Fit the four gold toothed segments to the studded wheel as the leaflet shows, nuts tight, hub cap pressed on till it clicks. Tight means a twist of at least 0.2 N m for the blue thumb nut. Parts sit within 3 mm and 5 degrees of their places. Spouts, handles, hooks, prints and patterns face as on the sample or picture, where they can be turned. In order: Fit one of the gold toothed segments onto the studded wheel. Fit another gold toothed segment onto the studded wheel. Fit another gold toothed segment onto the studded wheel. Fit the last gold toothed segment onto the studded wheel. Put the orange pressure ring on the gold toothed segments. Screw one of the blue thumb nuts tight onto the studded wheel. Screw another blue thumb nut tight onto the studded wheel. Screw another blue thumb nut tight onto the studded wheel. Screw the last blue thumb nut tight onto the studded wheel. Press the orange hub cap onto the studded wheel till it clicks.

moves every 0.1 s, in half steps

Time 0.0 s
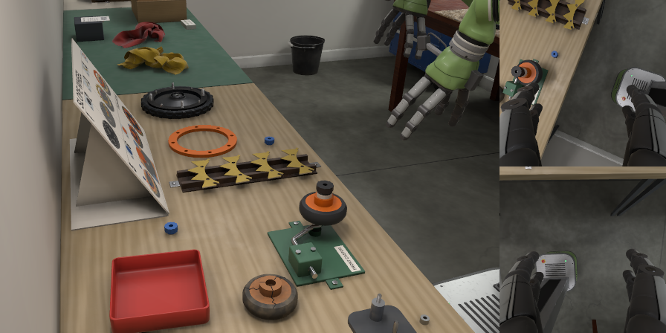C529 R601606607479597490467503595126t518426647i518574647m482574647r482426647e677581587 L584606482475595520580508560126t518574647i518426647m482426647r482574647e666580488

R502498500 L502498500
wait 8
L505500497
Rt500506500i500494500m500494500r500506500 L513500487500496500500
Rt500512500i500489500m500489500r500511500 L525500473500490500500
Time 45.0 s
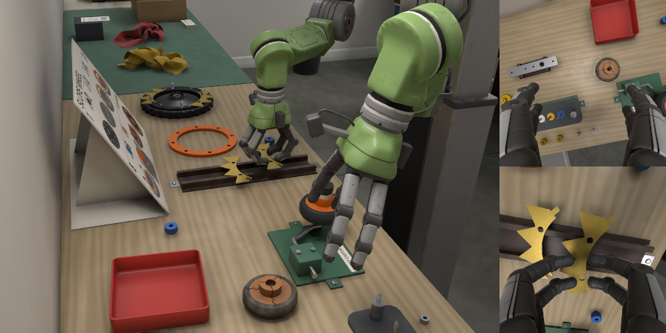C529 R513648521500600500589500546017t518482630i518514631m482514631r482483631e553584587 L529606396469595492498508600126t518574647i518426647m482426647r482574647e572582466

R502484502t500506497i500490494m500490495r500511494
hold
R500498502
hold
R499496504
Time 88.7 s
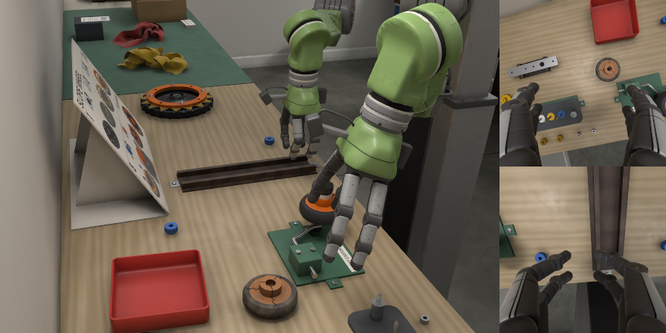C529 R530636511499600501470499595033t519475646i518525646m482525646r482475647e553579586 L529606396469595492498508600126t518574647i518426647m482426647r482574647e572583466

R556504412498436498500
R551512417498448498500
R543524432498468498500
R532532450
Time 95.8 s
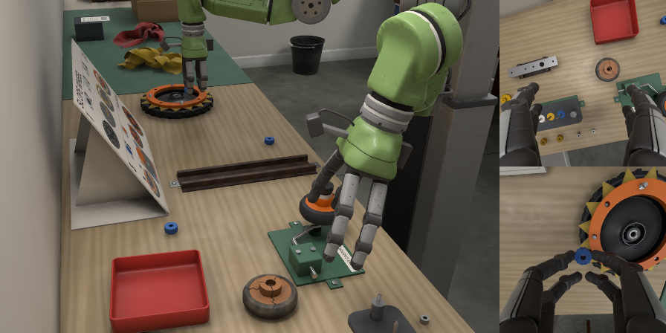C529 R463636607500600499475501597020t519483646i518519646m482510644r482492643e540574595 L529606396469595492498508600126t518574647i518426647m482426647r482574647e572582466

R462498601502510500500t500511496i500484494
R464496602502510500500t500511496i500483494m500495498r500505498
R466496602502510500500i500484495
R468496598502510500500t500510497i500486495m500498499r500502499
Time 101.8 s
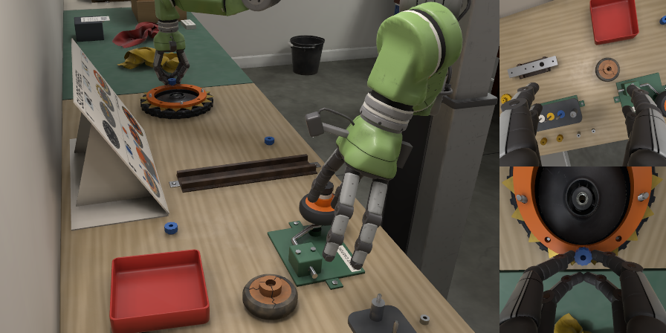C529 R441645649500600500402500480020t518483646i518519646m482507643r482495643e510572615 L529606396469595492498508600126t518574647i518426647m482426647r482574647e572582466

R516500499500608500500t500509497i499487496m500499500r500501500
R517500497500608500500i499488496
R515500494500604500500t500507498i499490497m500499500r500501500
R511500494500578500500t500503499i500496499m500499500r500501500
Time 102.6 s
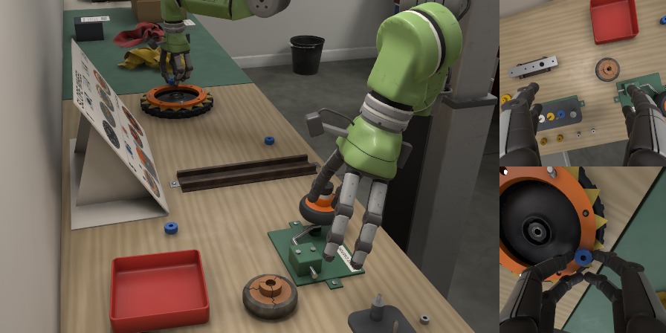C529 R445645647500600500431500573024t518481647i518521647m482509643r482493643e514575613 L529606396469595492498508600126t518574647i518426647m482426647r482574647e572582466

R500498500500500500500t500495500i500505500m500507501r500493501
Rm500510502r500488502
R502498500i500502500m500510503r500488503
R502498502500490500500i500499500m500508502r500490502
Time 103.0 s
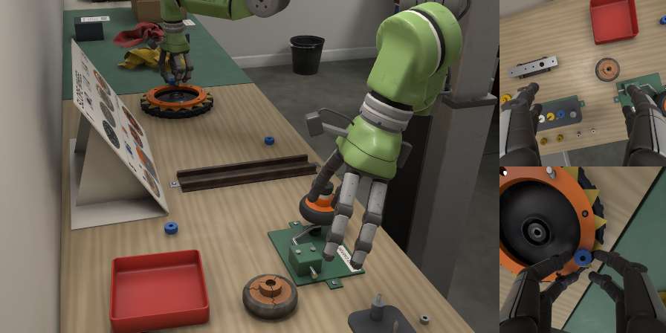C529 R445645647500600500431500573033t518476647i518525647m482518645r482483645e514575613 L529606396469595492498508600126t518574647i518426647m482426647r482574647e572582466

R495496507500454500500m500505501
R490494511500418500500r500496501
R489494508500402500500
R487498504500398500500
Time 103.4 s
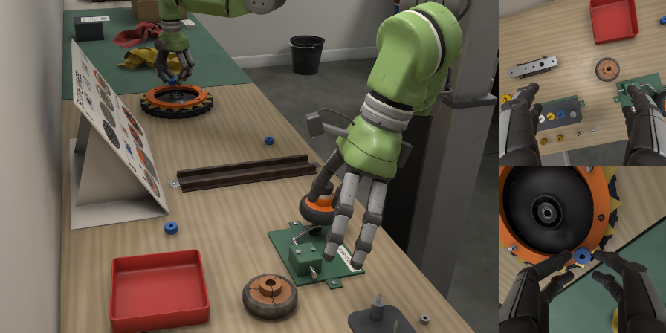C529 R443645649501600500404500529032t518476647i518524647m482523646r482477647e512573615 L529606396469595492498508600126t518574647i518426647m482426647r482574647e572582466

R486498502500398500500m500501500
R486498498500398500500
R486498496500398500500
R489498492500398500500
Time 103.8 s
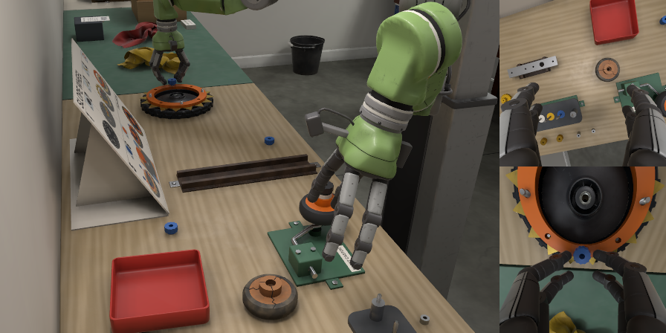C529 R440645649501600500411501455031t518476647i518524647m482523646r482477647e508571615 L529606396469595492498508600126t518574647i518426647m482426647r482574647e572582466

R491498491500400500500
R492498489500400500500
R494498487498398500500
R498498486498398500500
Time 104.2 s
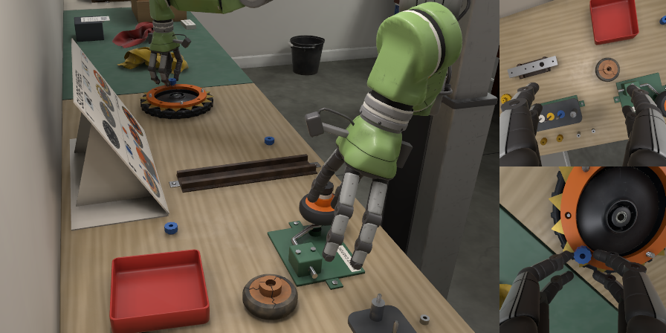C529 R438645646501600501458501409031t518476647i518524647m482523646r482477647e507569615 L529606396469595492498508600126t518574647i518426647m482426647r482574647e572582466

R500500484500400500500
R504500485500398500500
R506498485500398500500
R508498485500398500500
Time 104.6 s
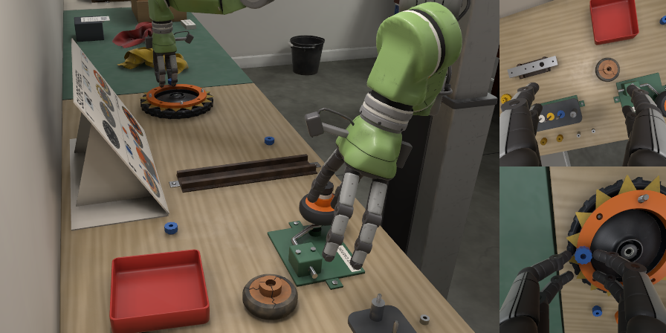C529 R438644643500600500533500406031t518476647i518524647m482523646r482477647e508570613 L529606396469595492498508600126t518574647i518426647m482426647r482574647e572582466

R512498488500400500500
R513500492498398500500
R515500494498398500500
R517498495500400500500
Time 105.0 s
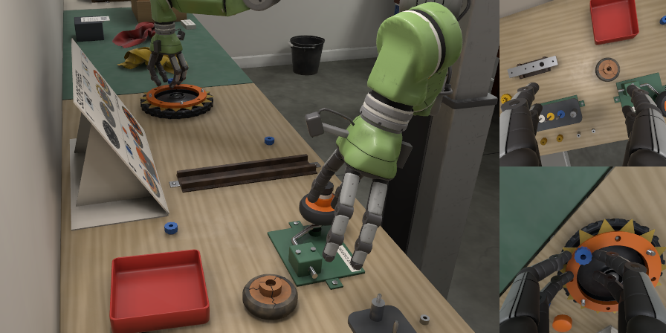C529 R440645640500600500593500463031t518476647i518524647m482523646r482477647e511571611 L529606396469595492498508600126t518574647i518426647m482426647r482574647e572582466

R519498497500400500500
R516498500500398500500
R515498504500398500500
R517500509500400500500
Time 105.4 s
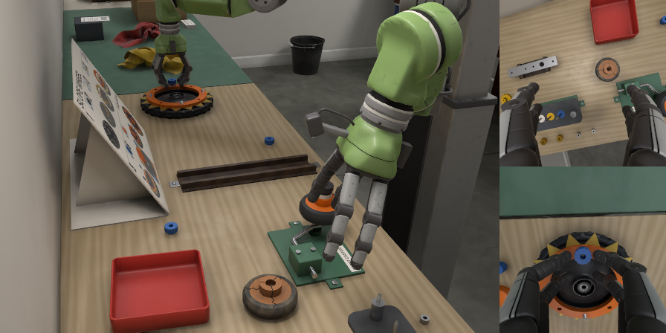C529 R443644640500600500593500537031t518476647i518524647m482523646r482477647e514571610 L529606396469595492498508600126t518574647i518426647m482426647r482574647e572582466

R515500510500398500500
R512500512500398500500t500504500i500496500m500498500r500504500
R510500514498400500500t500505500i500495500m500496500r500505500
R508498513498408500500t500505500i500495500r500505500
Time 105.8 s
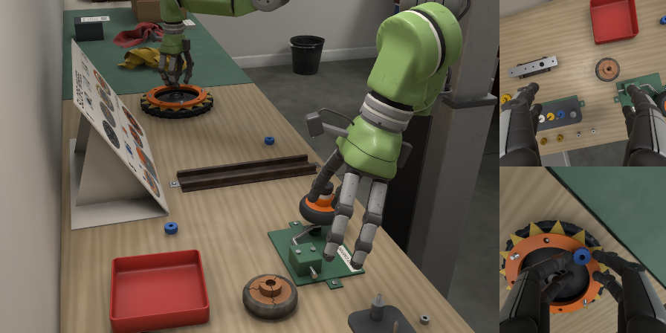C529 R446645643500600500541500591026t518479647i518521647m482522646r482479647e515571611 L529606396469595492498508600126t518574647i518426647m482426647r482574647e572582466

R505498509500446500500t500505500i500495500m500496501r500505500
R504500503500482500500t501500500m500496501
Rt500502499i500497499m500499500r500502499
Rt500512495i500484493m500486494r500514494
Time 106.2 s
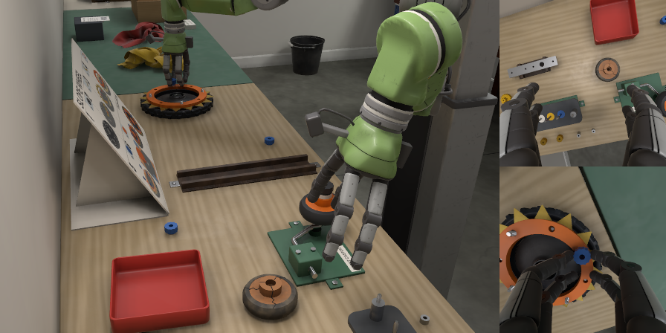C529 R446644644500600500518500598023t519480647i518519647m482518647r482484647e515570612 L529606396469595492498508600126t518574647i518426647m482426647r482574647e572582466

R500498498500510500500t500521492i500473487m500476488r500525488
R497498493500550500500t500524489i500467483m500471485r500529485
R496498487502588500500t500524489i500467483m500480489
R492498487502604500500t500521490i500470485m500484492r500515491
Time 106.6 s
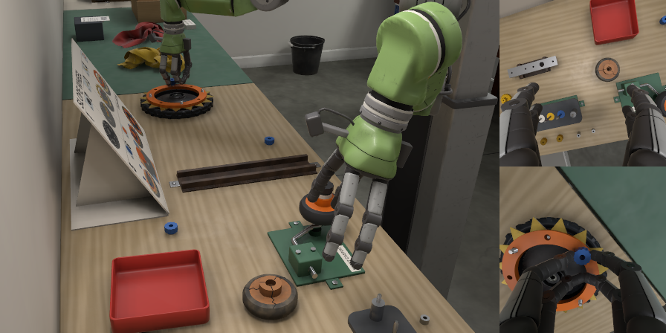C529 R446645642500600500550500587019t518482646i518517646m482506642r482496641e515571611 L529606396469595492498508600126t518574647i518426647m482426647r482574647e572582466

R490498488500608500500t500519492i500473487m500487494r500512494
R487498492500608500500t500517493i500475489m500489495r500510495
R486498496500608500500t500516493i500476489m500490495r500509495
R486498498502606502500t500515494i500477490m500491496r500509496
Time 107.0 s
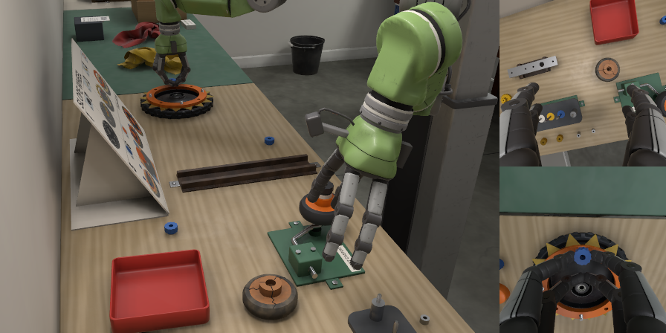C529 R443645640501600500597499524019t518482646i518518646m482507642r482496642e513571611 L529606396469595492498508600126t518574647i518426647m482426647r482574647e572582466

R486498500502608502500m500492496r500508496
R485498504500608500500t500514494i500478490
R485498508500608500500r500508496
R488498510500606500500i500479491m500493497r500507497
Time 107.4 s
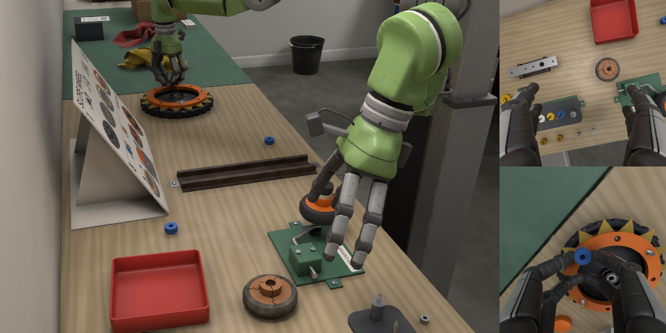C529 R440645641501600500589499455019t518482646i518518646m482507642r482496642e510571612 L529606396469595492498508600126t518574647i518426647m482426647r482574647e572582466

R490498513500606502500
R492498515502608502500
R496498515502608500500
R499498518500608500500
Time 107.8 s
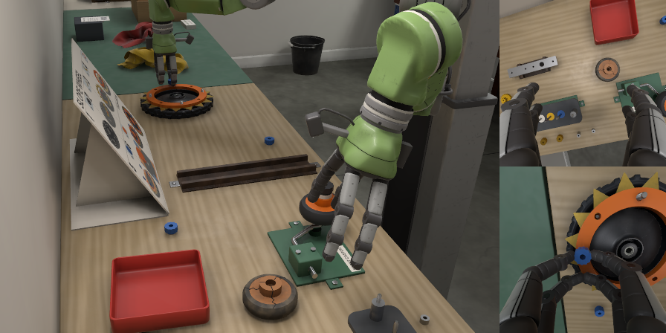C529 R438645644500600500520500402019t518483646i518518646m482507642r482495642e508570613 L529606396469595492498508600126t518574647i518426647m482426647r482574647e572582466

R501498516500608500500
R505498517500608500500
R508498515500606500500
R510498514502608500500i500477490m500492496r500508496
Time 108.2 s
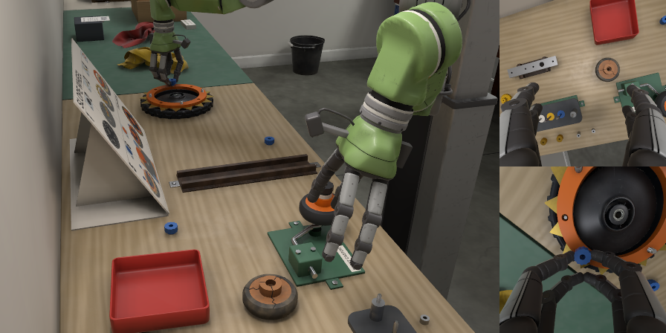C529 R438645647501600500443500418019t518482646i518518646m482507642r482495642e507570615 L529606396469595492498508600126t518574647i518426647m482426647r482574647e572582466

R512498512502608500500
R515498508500608500500
R517498507500608500500
R518498503502608500500t500516493i500477489m500491495r500509495
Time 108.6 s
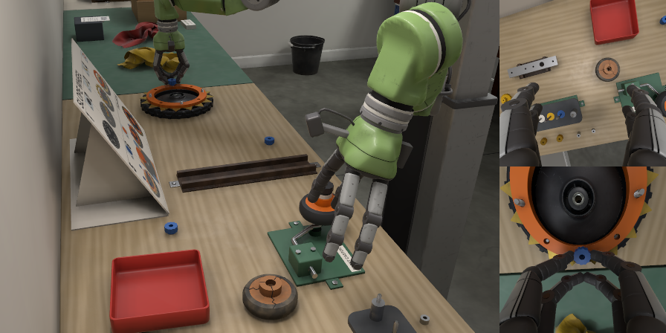C529 R441645649501600500401501485019t518482646i518517646m482507642r482495642e510572615 L529606396469595492498508600126t518574647i518426647m482426647r482574647e572582466

R518498501502608500500
R517498497500606502500t501517493i500476489m500490495r500510494
R515498494500598502500t500513495i500482493m500492496r500508496
R511498496500570500500t500504499i500495498m500498499r500502499
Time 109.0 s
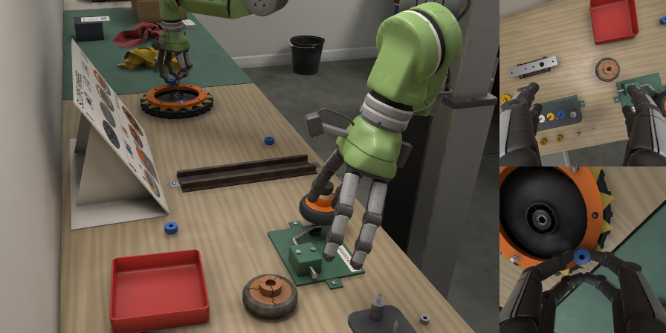C529 R445645648500600500419500559019t518482646i518517646m482507642r482496642e513575614 L529606396469595492498508600126t518574647i518426647m482426647r482574647e572582466

R507498497500540500500t500499500i500501500m500501500r500499500
R504498499500518500500t500499500i500501500m500501500r500498500
Rt500499499i500502500m500502500r500498500
Rt500498499i500502499m500502500r500498500
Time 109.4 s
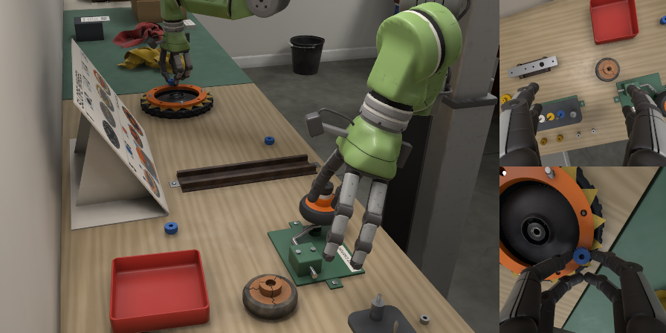C529 R445645648500600500432500573024t518479646i518519646m482509642r482493642e514575613 L529606396469595492498508600126t518574647i518426647m482426647r482574647e572582466

Rt500496499i500504499m500504500r500496500
Rt500497500i500503500
R500500502500484500500t500499501m500507502r500491503
R495500505500444500500i500501501m500509503r500489504
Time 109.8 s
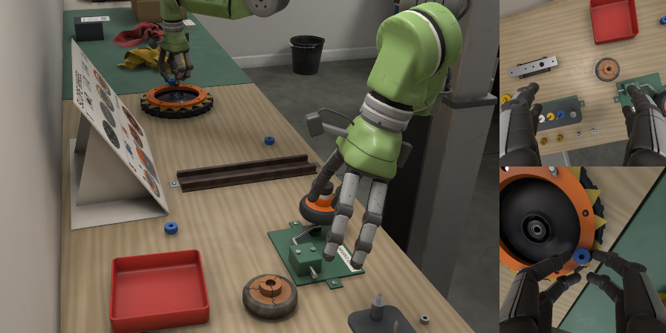C529 R445645648500600500428500570030t518476646i518522646m482513643r482489642e514575614 L529606396469595492498508600126t518574647i518426647m482426647r482574647e572582466

R491498507500412500500m500509504r500489504
R489498506498400500500i500501500r500492502
R487498504498400500500m500504502
R486498502500398500500
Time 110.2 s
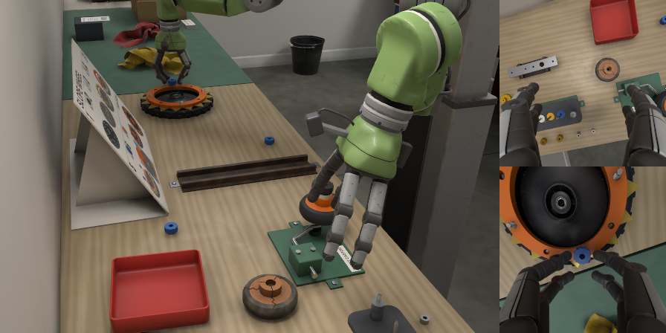C529 R442645649501600500400501497031t518477647i518523646m482522647r482478646e511572615 L529606396469595492498508600126t518574647i518426647m482426647r482574647e572582466

R486498498500398500500m500502500r500498500
R487498494500398500500
R489500490500398500500
R491498491500398500500
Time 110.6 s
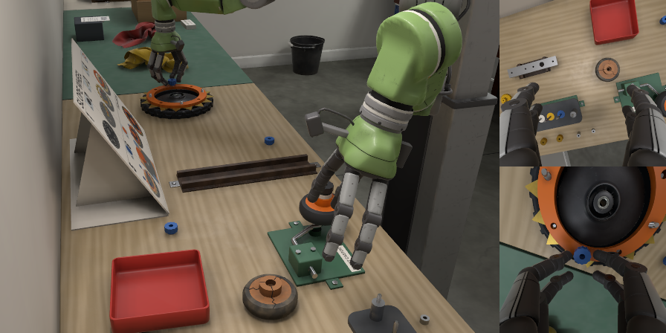C529 R439645648501600500430501428031t518477647i518523646m482523646r482477646e508570615 L529606396469595492498508600126t518574647i518426647m482426647r482574647e572582466

R492498489500400500500
R494498487500400500500
R498498486498398500500
R502498484498398500500
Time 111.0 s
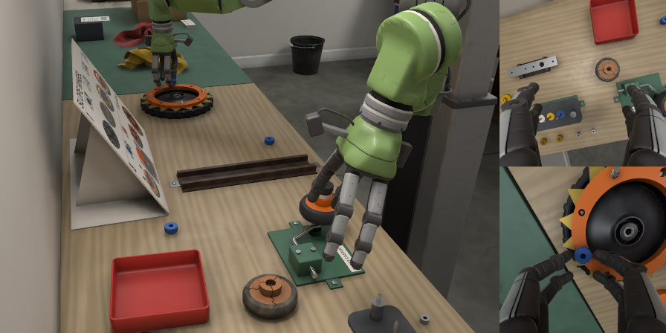C529 R437645645501600500499500400031t518477647i518524646m482523646r482476646e507569614 L529606396469595492498508600126t518574647i518426647m482426647r482574647e572582466

R504498485500400500500
R508500485500400500500
R508498487500398500500
R512500488500398500500
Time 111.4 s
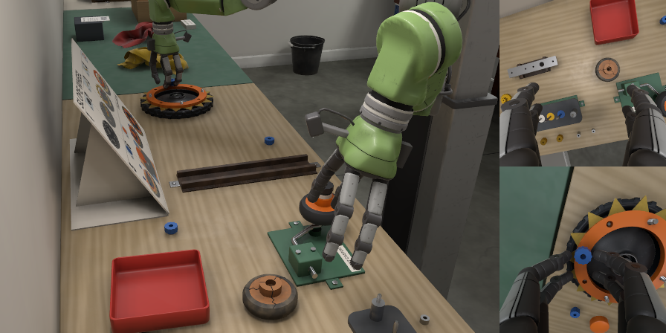C529 R439645641501600501568500427031t518477647i518524646m482523646r482476646e509570612 L529606396469595492498508600126t518574647i518426647m482426647r482574647e572582466

R514500490498398500500
R515498494498398500500
R517498497500398500500
R518500499500400500500
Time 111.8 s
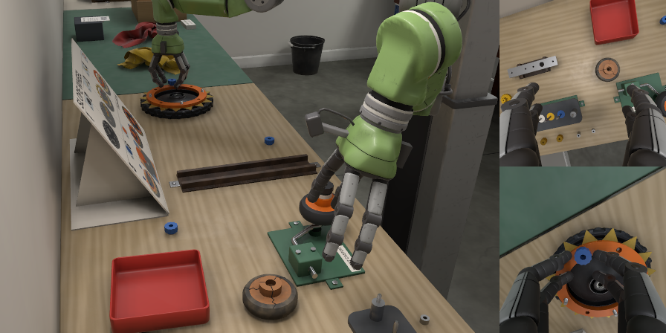C529 R442645640500600500600500495031t518477647i518524646m482523646r482476646e512571611 L529606396469595492498508600126t518574647i518426647m482426647r482574647e572582466

R518498501500400500500
R517498505500398500500
R515500508500398500500
R513500510498398500500
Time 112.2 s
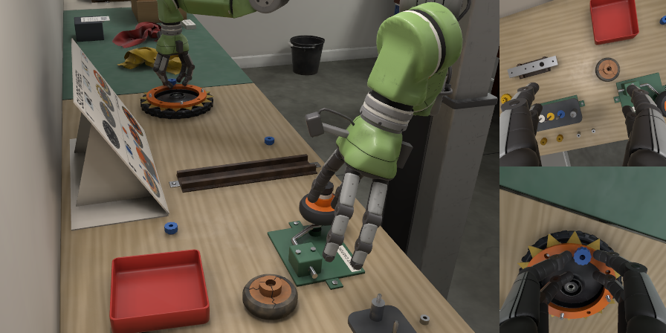C529 R445645641500600500576500565031t518477647i518524646m482523646r482476646e515572610 L529606396469595492498508600126t518574647i518426647m482426647r482574647e572582466

R512498512498398500500t500505499i500496500m500496500r500503500
R510498514500400500500t500506499m500495500r500504500
R508500513500416500500t500505500
R505500507500454500500t500499500i500496500m500495500r500504500
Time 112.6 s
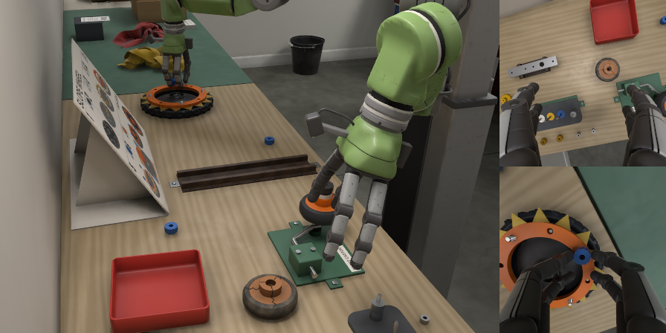C529 R446645643500600500524500597024t518480646i518520646m482520646r482480646e515571611 L529606396469595492498508600126t518574647i518426647m482426647r482574647e572582466

R502498502500486500500i500496500r500504500
Rt500503499i500498499m500498499r500502499
Rt500513496i500485494m500485494r500514495
R500498498500518500500t500522491i500473487m500474487r500526488
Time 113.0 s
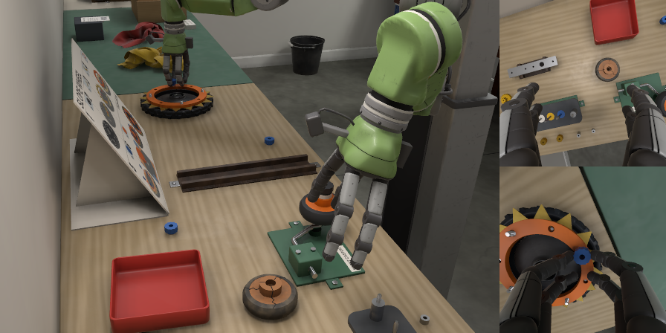C529 R446645644501600500519500598020t518482646i518518646m482510644r482488644e515570612 L529606396469595492498508600126t518574647i518426647m482426647r482574647e572582466

R497498491500558500500t500525488i500467482m500470483r500530484
R496498487500592500500m500480489r500520489
R492498489502606500500t501524489i500466483m500480489r500520489
R489498490502606500500i500467483m500481490
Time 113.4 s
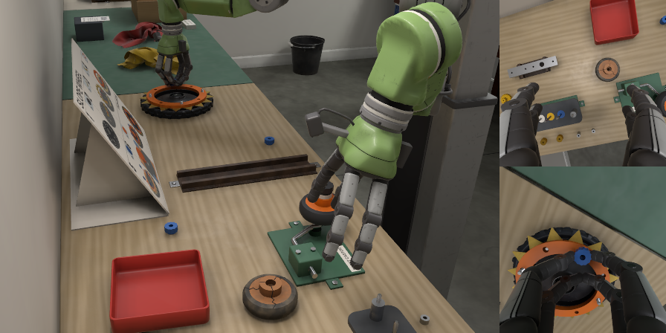C529 R445645641501600500576499565019t518483646i518518646m482504641r482494642e515571611 L529606396469595492498508600126t518574647i518426647m482426647r482574647e572582466

R489498492502606502500r500519489
R486498496500608502500t500522490i500468484m500482490r500518490
R486498500500610500500t500521491i500470486m500484491r500517491
R486498502500608500500t500520492i500471487m500485492r500515492
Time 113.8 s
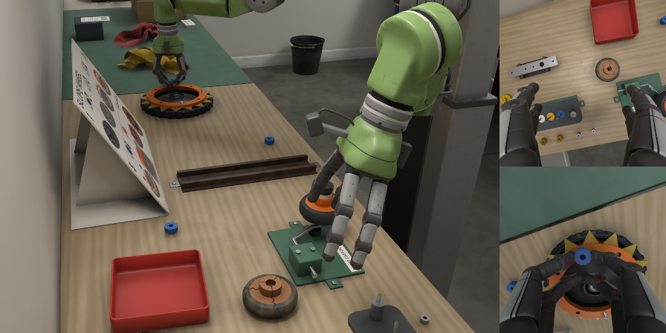C529 R441645640501600500599499489019t518483646i518518646m482504642r482494642e512571611 L529606396469595492498508600126t518574647i518426647m482426647r482574647e572582466

R485498506500608500500i500472487
R487498508500606500500t500518492i500473488m500487493r500514493
R490498511502608500500t500516493i500475489m500489495r500511495
R492498513502608500500t500514494i500477491m500491496r500509496
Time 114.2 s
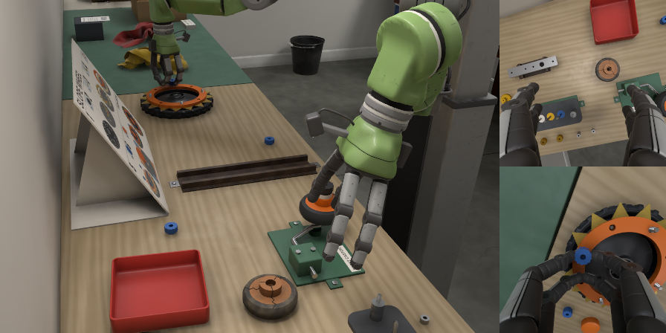C529 R438645642501600500561500421019t518483646i518518646m482505642r482494642e509570612 L529606396469595492498508600126t518574647i518426647m482426647r482574647e572582466

R494498515500608502500t500514495i500479492m500493497r500508497
R498498516500606502500t500513495i500480492m500494497r500506497
R500498516502606500500t500512496i500481493m500495498r500505498
R501498516502608500500t500511496i500483494m500497498r500504498
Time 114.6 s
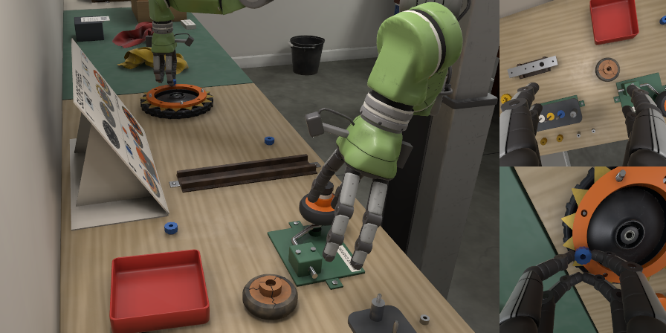C529 R438645645501600500485501401020t518483647i518519646m482505642r482493643e507570614 L529606396469595492498508600126t518574647i518426647m482426647r482574647e572582466

R506498515500608500500t500510496i500485495m500498499r500503499
R510498516500608500500t500509496i500486495m500499499r500501499
R512500514500608500500t500509497i500487496m500499500r500501500
R513500510500608500500
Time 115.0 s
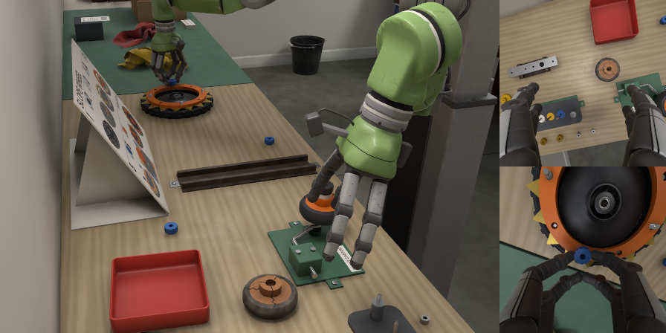C529 R439645648501600500418501443020t518482647i518518646m482506643r482492643e508570615 L529606396469595492498508600126t518574647i518426647m482426647r482574647e572582466

R515498508502608500500t500511496i500484494m500497499r500504499
R517498505502606500500
R518500503500606502500t500510496i500487495m500498499r500502499
R518500499500608502500t500509497i500489496m500499500r500500499
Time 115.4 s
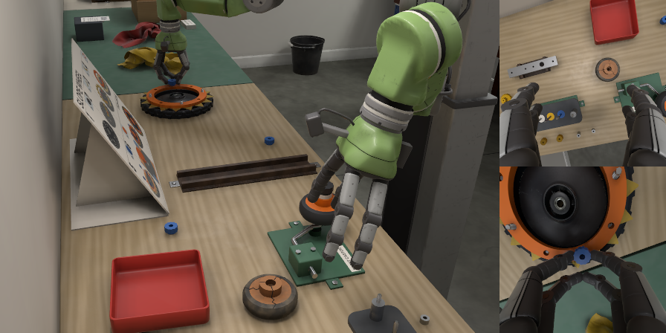C529 R442645649500600500400500509020t518482647i518518646m482506643r482493643e511573615 L529606396469595492498508600126t518574647i518426647m482426647r482574647e572582466

R517498497500608500500m500501500r500499500
R515500494500596500500t500505498i500494498m500501500
R509500495500564500500t500501500i500499500m500499500r500501500
R507500497500534500500t500499500i500501500m500501500r500501500
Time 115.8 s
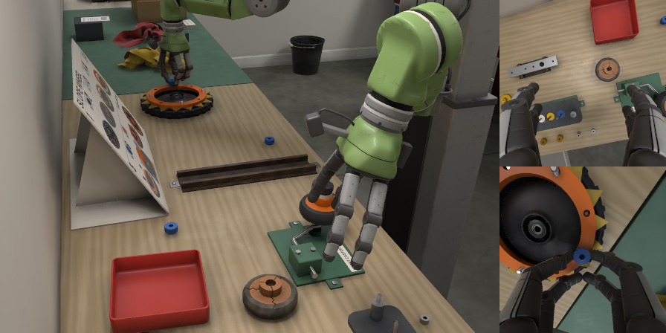C529 R445645648500600500429500570022t518480647i518518646m482507643r482492643e514575614 L529606396469595492498508600126t518574647i518426647m482426647r482574647e572582466

Rt500499500i500501500r500499500
R502500500t500498500i500502500m500502500r500498500
R502500500500500500500t500498500i500502500m500503500r500497500
R502498500t500495500i500505500m500510502r500490502
R502498500t500497500i500503500m500512503r500489503
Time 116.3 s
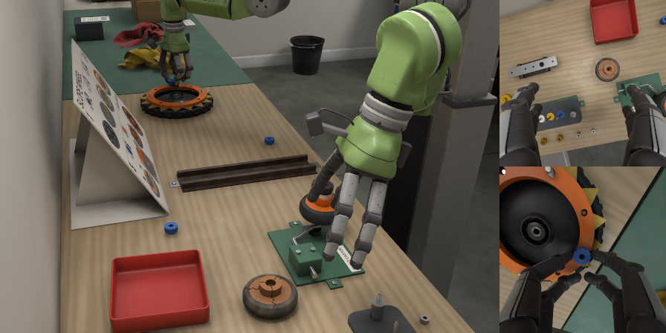C529 R445645648500600500431500573028t518478647i518521647m482510643r482489644e514575613 L529606397469595492498508600126t518574647i518426647m482426647r482574647e572582466

Rm500511503r500489503
R500500502500488500500t501501499m500508502
R495500505500450500500r500496501
R491498507500414500500
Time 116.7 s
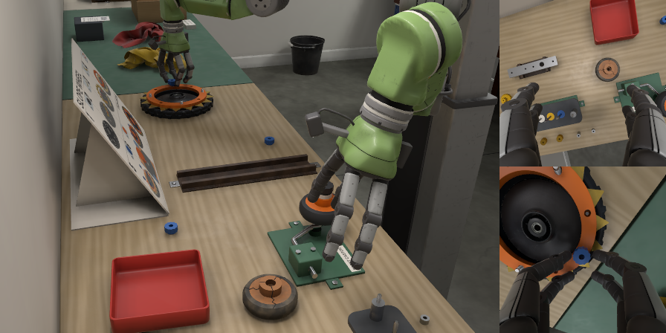C529 R445645648500600500420500560031t518476647i518523647m482522646r482478646e513575614 L529606396469595492498508600126t518574647i518426647m482426647r482574647e572582466

R489498506500400500500m500502500
R487498504500398500500r500499500
R486498502500398500500
R486498498500398500500
